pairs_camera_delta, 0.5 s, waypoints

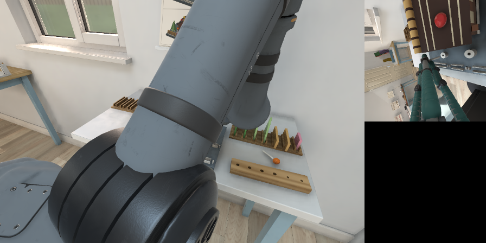R -47 -7 565, -59 6 80, 76 38 53, 20. Base. Camera 1248, 1 -83 -56

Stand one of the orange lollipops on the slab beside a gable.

position x=+1 y=+9 z=+7 rotation rx=-0.3 ry=-0.4 rz=+0.6 grip=-5 | base forward=+0 left=+0 turn_left=+0.0
